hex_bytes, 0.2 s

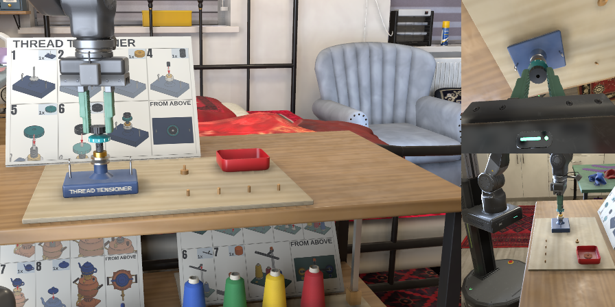R -235 201 997, 0 100 -1, 100 0 -1, 28. Camera 328, 0 24 97, 100 0 0

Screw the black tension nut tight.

7FE7F9800800800801A6E
